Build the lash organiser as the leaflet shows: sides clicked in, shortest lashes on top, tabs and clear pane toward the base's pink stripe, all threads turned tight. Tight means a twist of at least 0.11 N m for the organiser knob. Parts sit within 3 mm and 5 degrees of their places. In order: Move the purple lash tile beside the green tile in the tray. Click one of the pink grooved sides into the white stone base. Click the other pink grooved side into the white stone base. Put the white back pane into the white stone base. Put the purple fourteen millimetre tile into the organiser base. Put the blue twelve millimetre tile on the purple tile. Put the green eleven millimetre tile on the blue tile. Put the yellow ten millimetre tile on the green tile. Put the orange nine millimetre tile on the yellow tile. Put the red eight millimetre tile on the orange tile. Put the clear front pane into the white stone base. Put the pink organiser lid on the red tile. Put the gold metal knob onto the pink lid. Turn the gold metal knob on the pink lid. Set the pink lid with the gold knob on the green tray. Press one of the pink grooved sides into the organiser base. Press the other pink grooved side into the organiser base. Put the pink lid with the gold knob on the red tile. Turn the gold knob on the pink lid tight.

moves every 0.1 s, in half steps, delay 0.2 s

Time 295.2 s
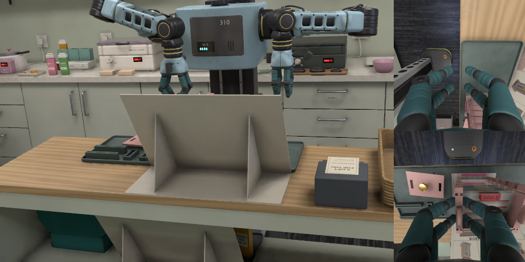C518 R474605644500600499595500468005t519489630i519510630m481510630r481489630e417533693 L558604641500600500469500405020t519518631i519482631m481483631r481517631e628558669

R498504504
R498498504
R498492504
hold
R498492504
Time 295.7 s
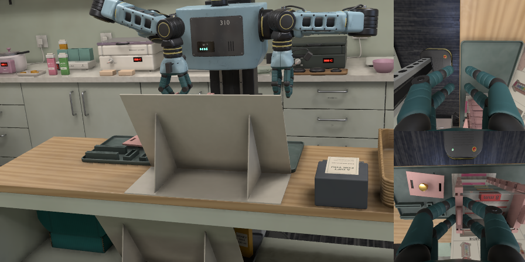C518 R474604644500600499595500468005t519489630i519510630m481510630r481489630e417533693 L558604640500600500469500405020t519518631i519482631m481483631r481517631e628558669

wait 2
Rt500515493i500477487m500477487r500523488
Rt500499500i500500499m500499500r500500499
Rt500498500i500502500m500502500r500498500
Rt500496500i500504500m500504500r500496500
Rt500493500i500508500m500508499r500493500
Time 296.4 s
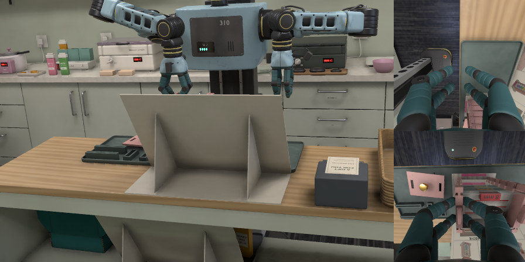C518 R474604644500600499595500468010t519487630i519513631m481512631r481487630e417532694 L558604640500600500469500405020t519518631i519482631m481483631r481517631e628558669

Rt500492501i500509500m500509500r500492501
Rt500495501i500506500m500506500r500494501
hold
Rr500499500
hold
